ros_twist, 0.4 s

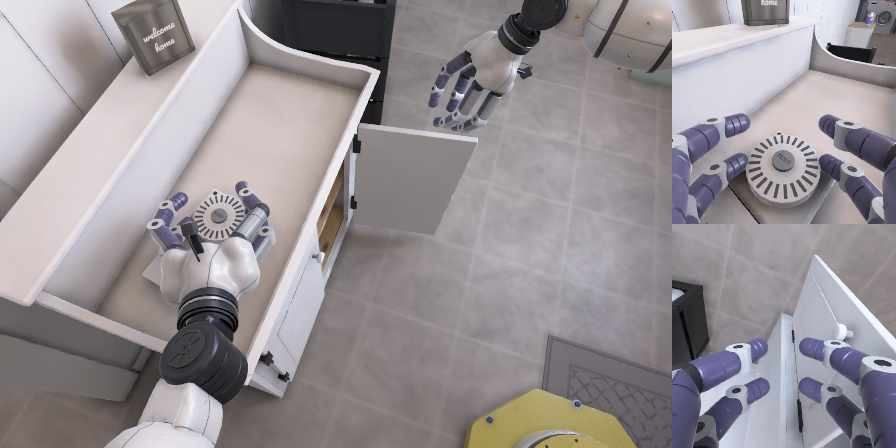R 996 -94 563, 14 38 -91, -94 33 0, 39, tips 29 -32 234, 29 32 234, -29 32 234, -29 -33 234. L 866 543 736, 90 -21 -39, -23 -97 0, 88, tips 29 57 234, 29 -57 234, -29 -62 235, -29 61 235. Camera 419 487 1432, 41 -18 -89, -42 -91 -1

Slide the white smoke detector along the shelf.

right_twist: {linear: {x: 0.000, y: 0.000, z: 0.000}, angular: {x: 0.00, y: 0.00, z: 0.00}}
right_gripper: {position: 0.040}
right_thumb: {thumb_x: 0.000, thumb_y: 0.000, thumb_z: 0.000}
right_index: {index_x: 0.000, index_y: 0.000, index_z: 0.000}
right_middle: {middle_x: 0.000, middle_y: 0.000, middle_z: 0.000}
right_ring: {ring_x: 0.000, ring_y: 0.000, ring_z: 0.000}
left_twist: {linear: {x: 0.002, y: -0.002, z: 0.000}, angular: {x: 0.00, y: 0.00, z: 0.00}}
left_gripper: {position: 0.098}
left_thumb: {thumb_x: 0.000, thumb_y: 0.022, thumb_z: 0.001}
left_index: {index_x: 0.000, index_y: -0.021, index_z: 0.000}
left_middle: {middle_x: 0.000, middle_y: -0.009, middle_z: 0.000}
left_ring: {ring_x: 0.000, ring_y: 0.012, ring_z: -0.001}
